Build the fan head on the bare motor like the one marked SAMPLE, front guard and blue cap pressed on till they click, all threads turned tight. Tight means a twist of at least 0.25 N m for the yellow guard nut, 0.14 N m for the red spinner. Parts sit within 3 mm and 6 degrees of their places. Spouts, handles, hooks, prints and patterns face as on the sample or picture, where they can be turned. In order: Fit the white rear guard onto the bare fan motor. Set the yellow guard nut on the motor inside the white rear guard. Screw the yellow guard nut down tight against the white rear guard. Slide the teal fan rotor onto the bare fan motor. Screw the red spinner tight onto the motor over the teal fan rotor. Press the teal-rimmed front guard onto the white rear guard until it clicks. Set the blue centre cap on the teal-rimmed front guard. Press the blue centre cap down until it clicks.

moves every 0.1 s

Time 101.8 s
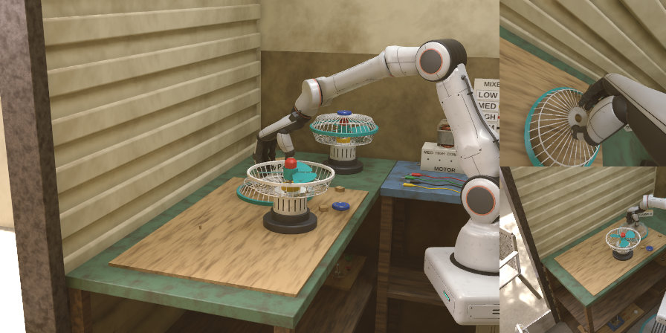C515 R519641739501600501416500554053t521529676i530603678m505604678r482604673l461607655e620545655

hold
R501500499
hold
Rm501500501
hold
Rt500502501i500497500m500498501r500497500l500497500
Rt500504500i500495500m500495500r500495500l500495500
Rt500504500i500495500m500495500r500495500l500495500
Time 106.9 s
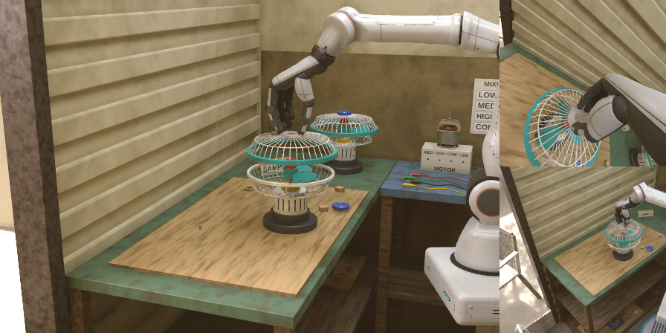C515 R527590669501600501412500547036t520536677i530592679m505596678r482587673l461590655e656535624

hold
R501499501
hold
R500500501
hold
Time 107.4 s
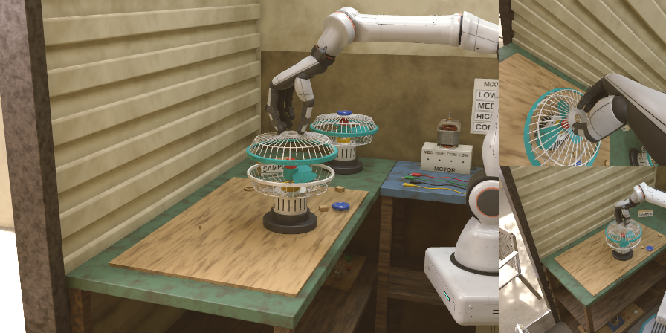C515 R526590669501600501412500547036t520536677i530592679m505596678r482587673l461590655e655535624

hold
hold
R501506500
R500514500499500501500
R500521500
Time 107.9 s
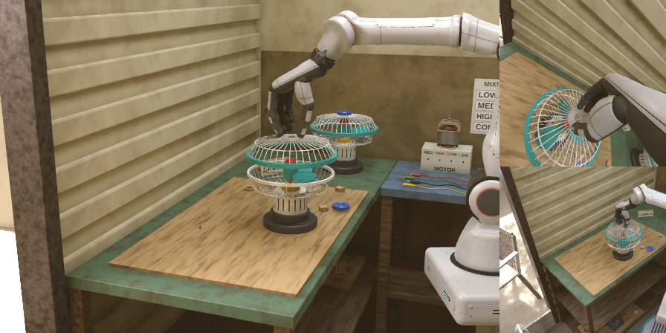C515 R526593669500600500412500547036t520536677i530592679m505596678r482587673l461590655e656535624

R500521500
R501518500
R501512500
R501508500
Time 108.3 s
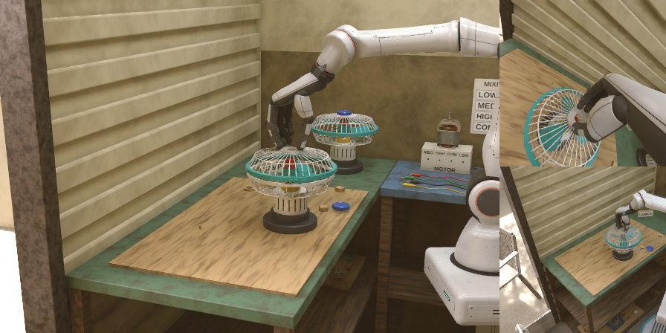C515 R526601669500600500412500547036t520536677i530592679m505596678r482587673l461590655e656535624

R500508500
R500505500
hold
R501500500
hold
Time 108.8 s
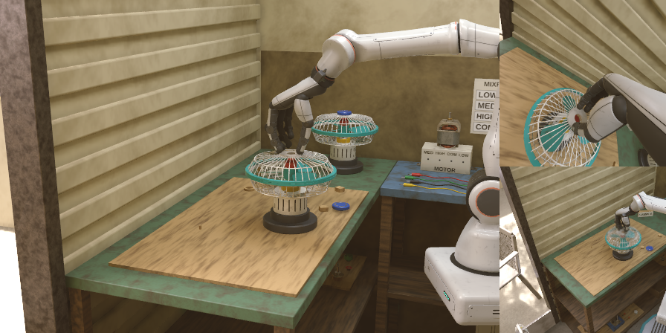C515 R526603669500600500412500547036t520536677i530592679m505596678r482587673l461590655e656535624

R501500500
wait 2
R501503500
R501506500
R500510500
R500514500
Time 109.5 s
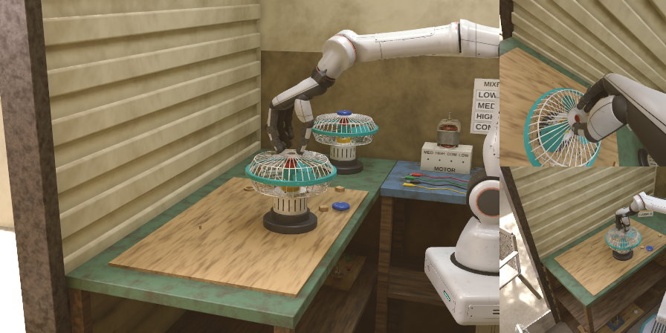C515 R526603669499600500412499547036t520536677i530592679m505596678r482587673l461590655e656535624

R501517500
R501518501
R501519501
R501518500
R501513500
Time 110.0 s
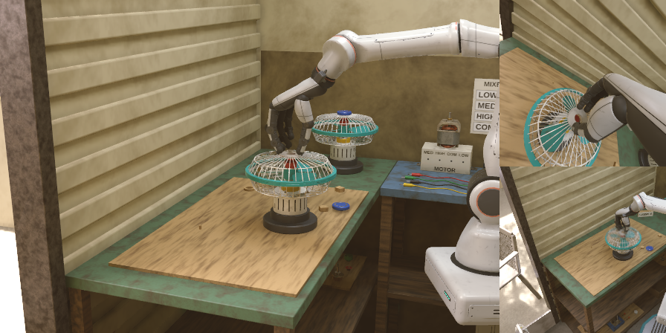C515 R526604669499600500412499547037t520536677i530592679m505596678r482587673l461590655e656535624

R501508500
R501502501
R501498501
R501497500
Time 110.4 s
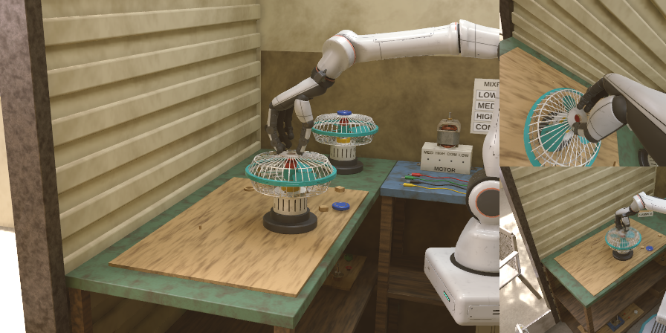C515 R526603669500600500412500547036t521536677i530592679m505596678r482587673l461590655e656536624

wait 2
Rt502518495i499491497m500495498r500502500l500502500
R500496501t501506498i499501499m500502499r500510500l500510501
Rt501493499i499512499m500509499r500514500l500517501
R500495501t501488500i500516500m500512500r500515500l500517500
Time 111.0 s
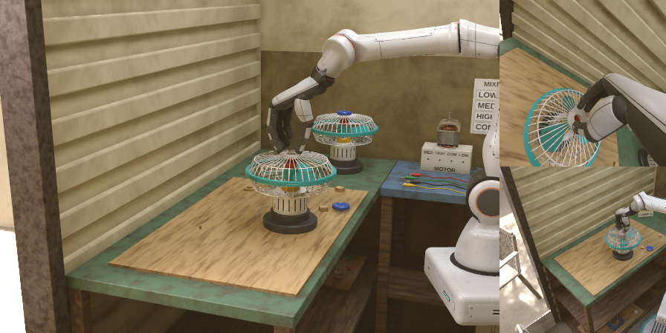C515 R526603669500600500412500547034t521539676i530592678m505597678r482593673l460596656e656535624

Rt500485501r500513500l501512499
R501499500
R501493500r500505500
R502486501l500501500
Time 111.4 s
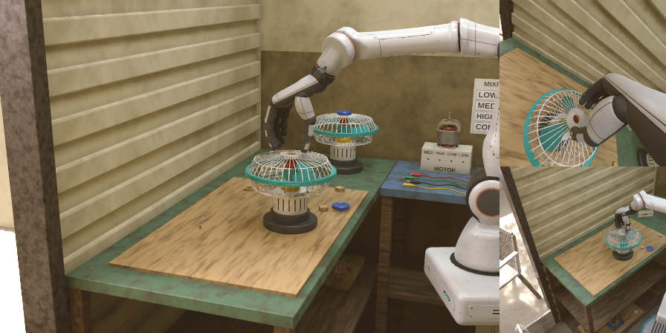C515 R526601669500600500412500547062t521525677i530608678m505608678r482608673l461611655e656535624

R510482507500502500500
R519481515500505500500
R531487525500511500500
R538496531500516500500
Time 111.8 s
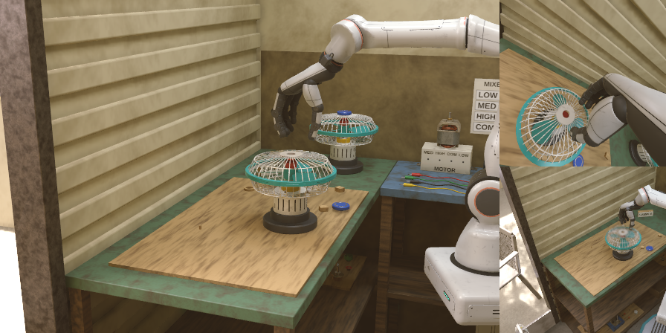C515 R534594676499600500416500554063t521524677i530608678m505608678r482609673l461612655e660536621

R542507533500520499500
R543516534500522499500
R539527532501523499500
R536535529501523498500
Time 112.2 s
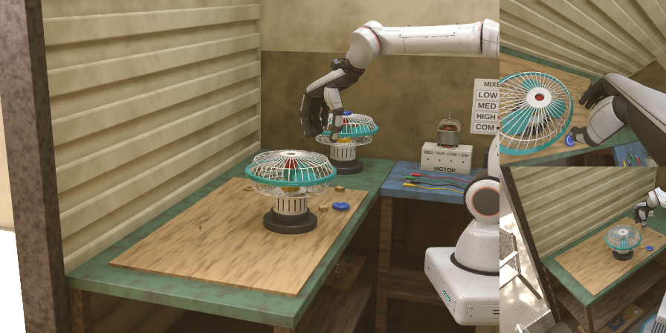C515 R552600690499600499437500578063t521524677i530608678m505608678r482609673l461612655e667538616

R529542524501522498500
R525549520501522498500
R519553515502521498500
R514555511502521498500
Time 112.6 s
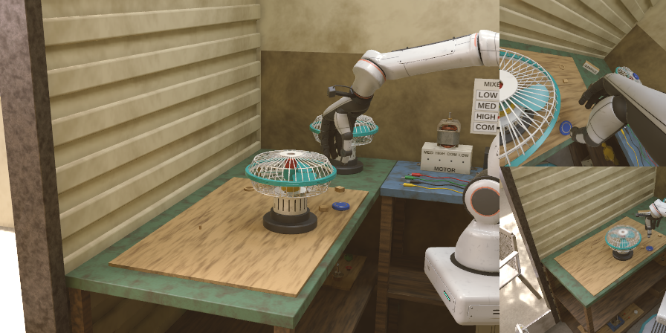C515 R563620699500600499466501594063t521524677i530608678m505609678r482609673l461612655e666537616

R508553506501518498500
R505547503501512499500
R503535501501506499500
R501524500
